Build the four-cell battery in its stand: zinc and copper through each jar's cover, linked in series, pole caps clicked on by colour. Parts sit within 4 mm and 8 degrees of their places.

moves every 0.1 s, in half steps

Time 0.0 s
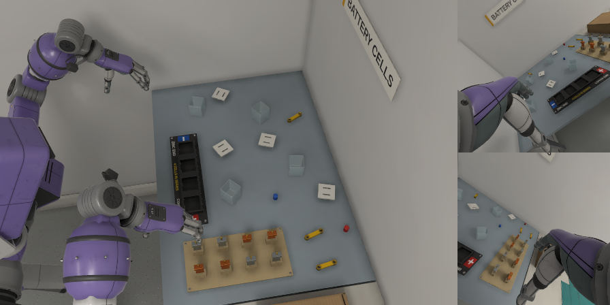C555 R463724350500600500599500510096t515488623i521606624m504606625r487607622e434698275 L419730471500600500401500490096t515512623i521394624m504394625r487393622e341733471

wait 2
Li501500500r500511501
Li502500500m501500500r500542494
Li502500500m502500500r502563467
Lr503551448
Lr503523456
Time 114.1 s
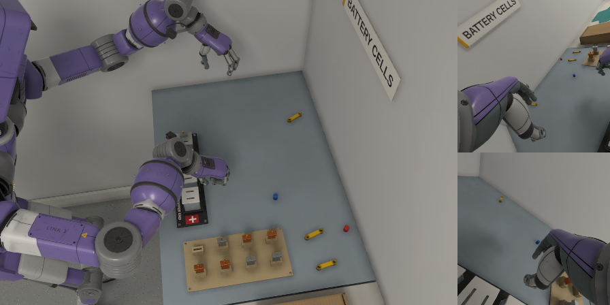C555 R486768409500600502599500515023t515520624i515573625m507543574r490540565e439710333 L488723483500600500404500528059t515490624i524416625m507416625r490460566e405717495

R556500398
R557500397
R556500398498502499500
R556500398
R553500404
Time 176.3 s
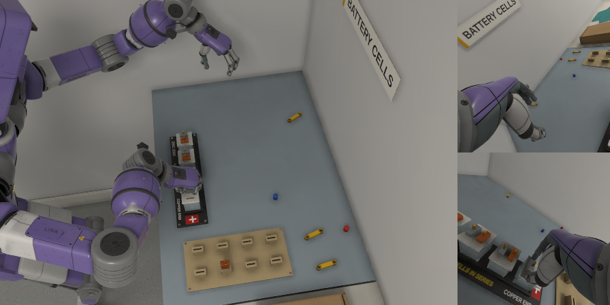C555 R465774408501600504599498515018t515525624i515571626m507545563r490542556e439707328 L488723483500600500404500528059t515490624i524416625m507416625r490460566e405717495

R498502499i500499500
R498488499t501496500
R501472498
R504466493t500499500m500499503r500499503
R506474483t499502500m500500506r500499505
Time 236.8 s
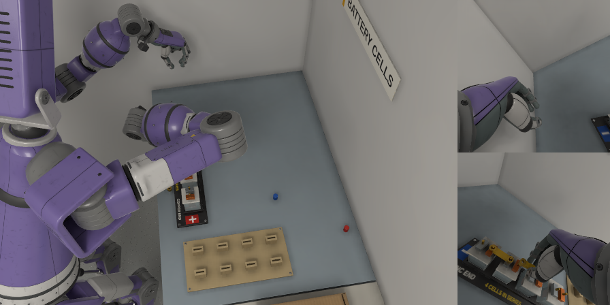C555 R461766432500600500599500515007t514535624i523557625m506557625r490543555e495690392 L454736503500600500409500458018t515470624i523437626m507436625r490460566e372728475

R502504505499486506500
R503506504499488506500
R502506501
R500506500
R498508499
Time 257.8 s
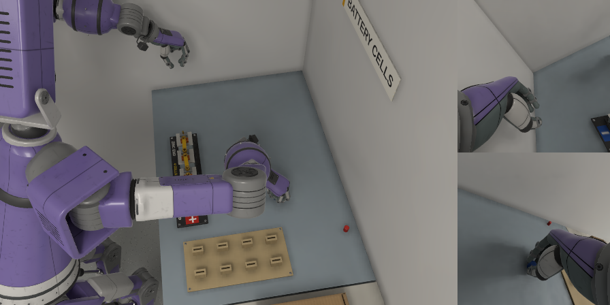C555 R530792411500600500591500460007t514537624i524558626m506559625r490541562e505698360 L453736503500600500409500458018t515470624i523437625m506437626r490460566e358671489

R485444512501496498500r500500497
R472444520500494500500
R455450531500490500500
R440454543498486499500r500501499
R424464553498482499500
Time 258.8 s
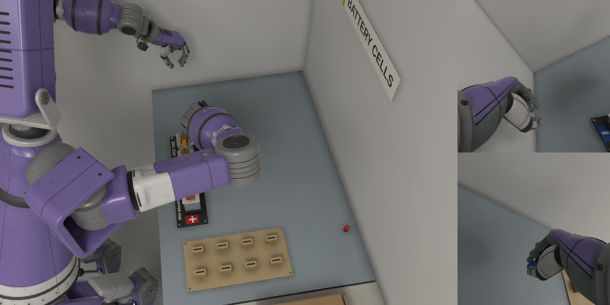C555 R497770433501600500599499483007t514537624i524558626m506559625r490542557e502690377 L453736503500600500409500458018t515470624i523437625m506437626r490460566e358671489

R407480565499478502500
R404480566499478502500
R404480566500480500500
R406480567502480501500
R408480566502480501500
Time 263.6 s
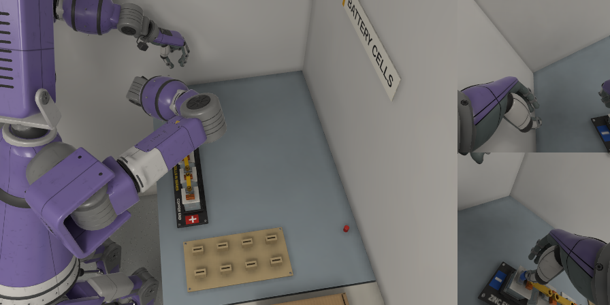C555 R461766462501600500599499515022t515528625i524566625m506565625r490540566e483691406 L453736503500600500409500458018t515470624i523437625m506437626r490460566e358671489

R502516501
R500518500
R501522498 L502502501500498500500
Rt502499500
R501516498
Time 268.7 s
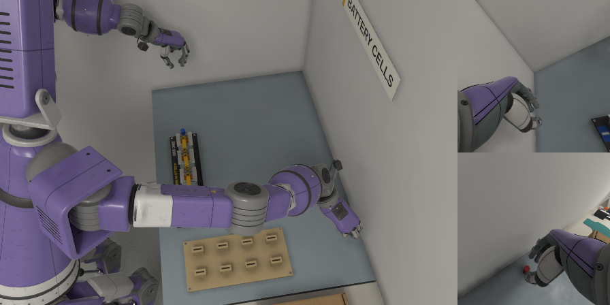C555 R579786382519597515559500420028t515525624i524568625m506568625r490540566e505702353 L453736503500600500410500457018t515470624i523437625m506437626r490460566e358671489

R506520505
R504522502
R502524501
R500520500
R500514500
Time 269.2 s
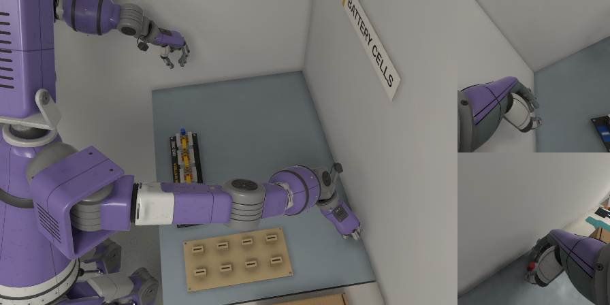C555 R581791383519597514559500419028t515525624i524568625m506568625r490540566e504707358 L453736503500600500410500457018t515470624i523437625m506437626r490460566e358671489

hold
hold
Rt500503500i500498500m500498500
Rt500505500i500496500m500496500
Rt500505500i500496500m500496500
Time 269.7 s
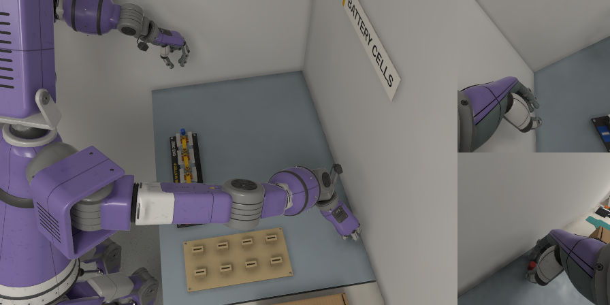C555 R581792383519597514559500419022t515529624i524566625m506565625r490540566e504707358 L453736503500600500410500457018t515470624i523437625m506437626r490460566e358671489

Rt500505500i500496500m500496500
Rt500504500i500496500m500496500
Rt500504500i500496500m500496500
Rt500504500i500495500m500496500
Rt500504500i500495500m500496500
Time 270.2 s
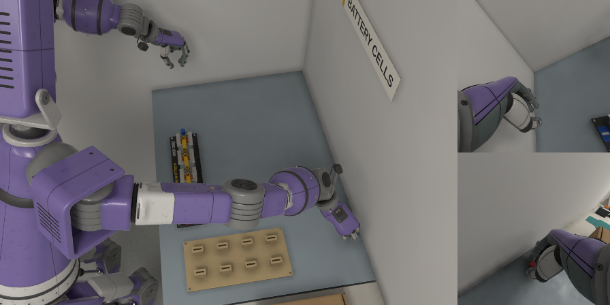C555 R581792383519597514559500419010t515534624i524560625m506560625r490540566e504707358 L453736503500600500410500457018t515470624i523437625m506437626r490460566e358671489

Rt500504500i500495500m500495500
Rt500501500i500499500m500499500
Rt500505498i499498499m500499499
Rt501510496i499497498m500497498r500500497
R499496502t501511496i499496498
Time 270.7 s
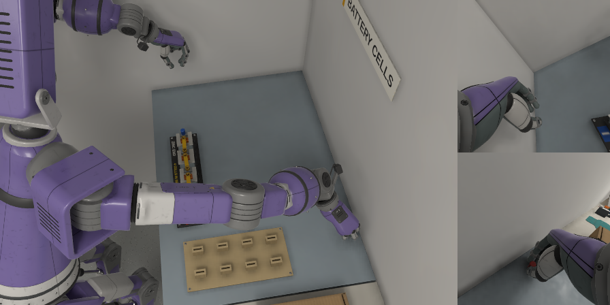C555 R581792383519597514559500419007t515536624i524558625m506559625r490540564e504707358 L453736503500600500410500457018t515470624i523437625m506437626r490460566e358671489

R497478501500498500500t501510497i499495498m500495498r500500497
R494456504r500500497
R484440510500492500500
R470438519500486500500r500500497e512444454
R454444528500478500500
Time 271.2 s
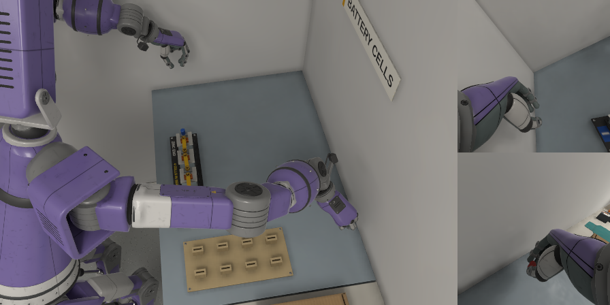C555 R576780386519597516565500424007t515536624i524558625m507558625r490540560e506698350 L453736503500600500410500457018t515470624i523437625m506437626r490460566e358671489

R439454541500470500500r500501497
R425468550500464500500
R418476555500460500500
R414482555499460502500r500501498
R413484557501458503500
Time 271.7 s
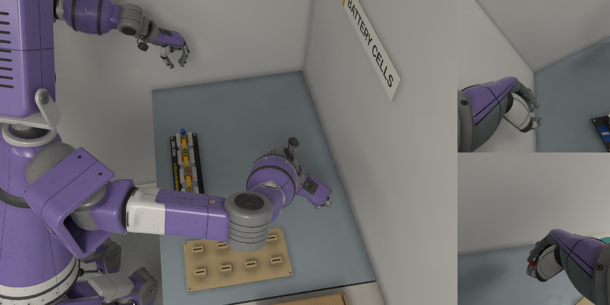C555 R556772399513597520586499449007t515536624i524558625m507558625r490542557e506690340 L453736503500600500410500457018t515470624i523437625m506437626r490460566e358671489

R416484556501460503500
R415484558500458500500t501508498r500501499e500488496
R416484556500460500500e501488503
R413484557500458500500e501490503
R413484557501458503500e502492510
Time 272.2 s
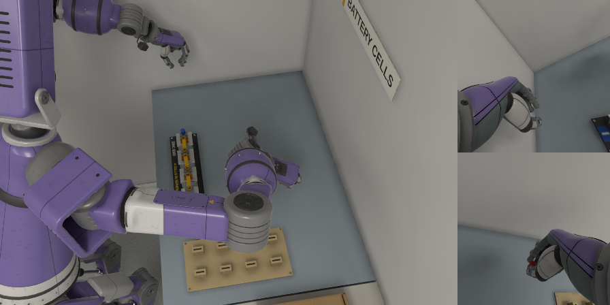C555 R533768413505597524599499483007t516536624i524558625m507558625r490543555e506688338 L453736503500600500410500457018t515470624i523437625m506437626r490460566e358671488

R412484559501458503500
R416484556499460502500
R417484557500460500500
R417484557500460500500
R415484558500458500500
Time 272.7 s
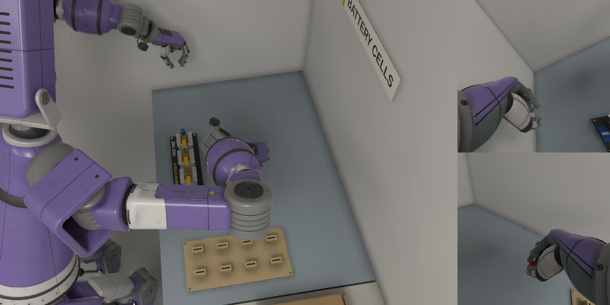C555 R511763428496597523598499520007t516536624i524558625m507558625r490543555e507687344 L453736503500600500410500457018t515470624i523437625m506437626r490460566e358671489

R416484556500458500500e502488541
R416484556502460501500e501484547
R415484558501460503500e499486551
R419486553499462502500
R437488544500468500500
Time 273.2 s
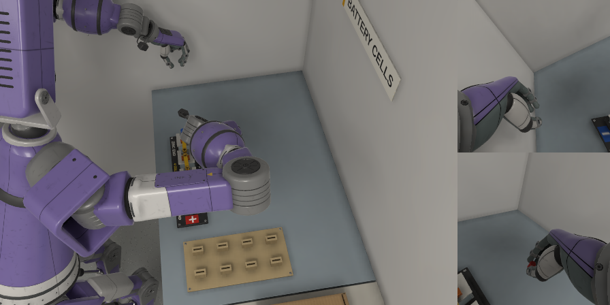C555 R489759442488597520585500552007t516536624i524558625m507558625r490543555e507684356 L453736503500600500410500457018t515470624i523437625m506437626r490460566e358671488

R453496530500478500500
R476506517502488501500
R489516508502494501500
R497514501
R498508499
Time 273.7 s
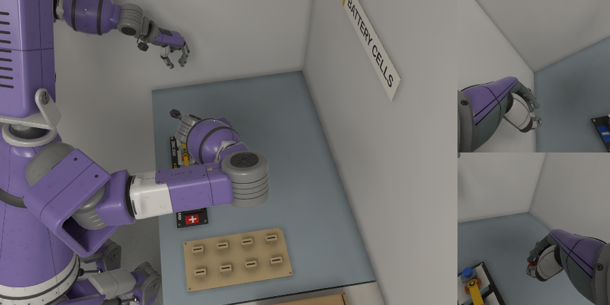C555 R484761445486597520581500559007t516536624i524558625m507558625r490543555e506685361 L453736503500600500410500457018t515470624i523437625m506437626r490460566e358671488

hold
hold
hold
B498503493
B493510482
B488517468
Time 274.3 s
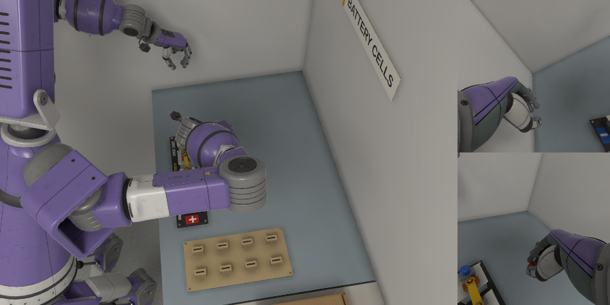C555 R484762442486597520582500557007t516536624i524558625m507558625r490543555e504685358 L455736501500600500408500460018t515470624i523437625m506437626r490460566e359671489

B484524457
B481530445
B479534438
B477536433
B476537432
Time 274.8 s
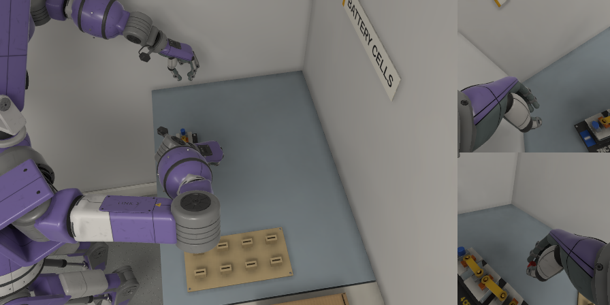C555 R477762422491597523592499538007t516536624i524558625m507558625r490543555e482685337 L461736486500600500402500480018t515470624i523437625m506437626r490460566e365671494

B477536433
B478535436
B480531442
Rt500509497i499496499m499494497 B483527449
B487520462
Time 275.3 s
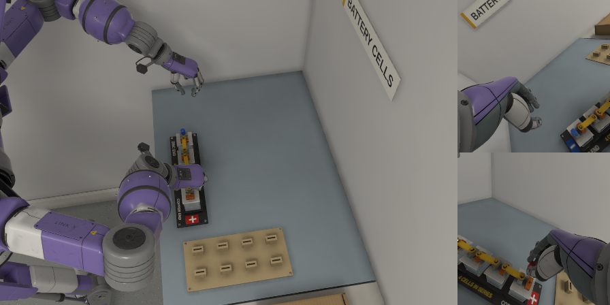C555 R468761406496597524598499519007t516536624i524558625m506558625r490543555e453685320 L465736471500600500400500499018t515470624i523437625m506437626r490460566e373671499

B491513475
R504502500499500502500t500505498i500497499m500496498 B495506488
Rr500500501
hold
Rm500497499
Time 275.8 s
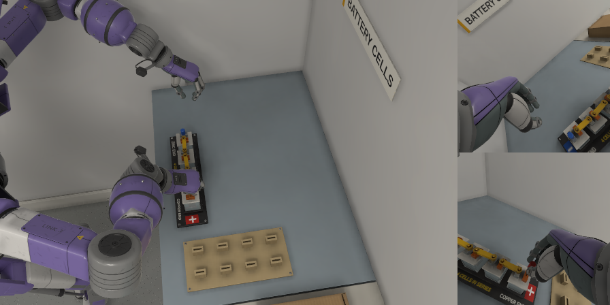C555 R466762402496597524599500515007t515536624i524558625m506558625r490543556e446685317 L465736467500600500400500504018t515470624i523437625m506437626r490460566e374671499

hold
hold
R498500499
R497504496
R496508496
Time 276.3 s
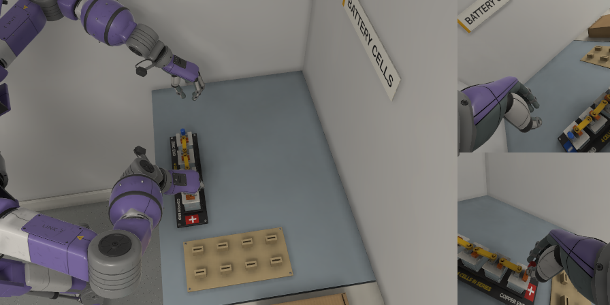C555 R465762402496597524599500515007t515536624i524558625m506558625r490543556e446685317 L465736468500600500400500504018t515470624i523437625m506437626r490460566e374671499

R496510498
R498512499
R500512500
R500512500
R500512500501502498500
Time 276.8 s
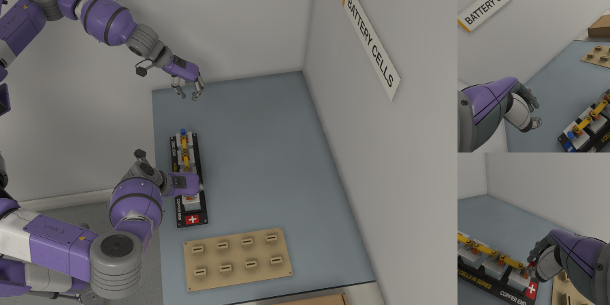C555 R465765402496597524599500515007t515536624i524558625m506558625r490543556e446687317 L465736468500600500400500504018t515470624i523437625m506437626r490460566e374671499

R500512500
R500510500
R500510500
R500508500
R500508500
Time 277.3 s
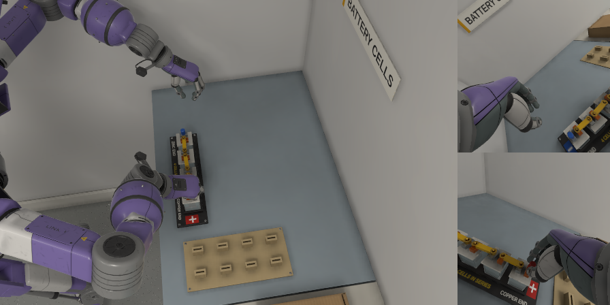C555 R465767401497597524599499514007t515536624i524558625m506558625r490543556e446689318 L465736468500600500400500504018t515470624i523437625m506437626r490460566e374671499

R500508500
R500510500
R500512500
R500510500
hold
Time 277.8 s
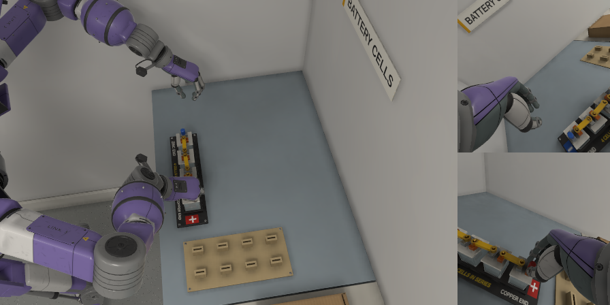C555 R465770402497597524599499514007t515536624i524558625m506558625r490543556e446691318 L465736468500600500400500504018t515470624i523437625m506437626r490460566e374671499

hold
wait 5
Rt501504499r500500501
Rt500501500i500499500m500499500r500500501
Rt500499500i500501500m500501500r500500499
Rt500499500i500502500m500502500r500500499
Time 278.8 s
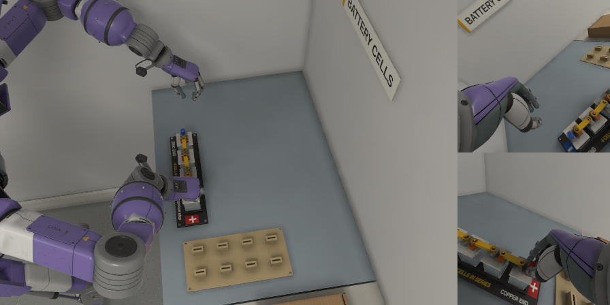C555 R465770402497597524599499514009t515534624i525558625m506558625r490543557e446691318 L465736468500600500400500504018t515470624i523437625m506437626r490460566e374671499

Rt500498500i500502500m500502500
Rt500498500i500503500m500503500
Rt500495500i500505500m500505500r500499502
Rr500499505
Ri499503500m500503500r500497506
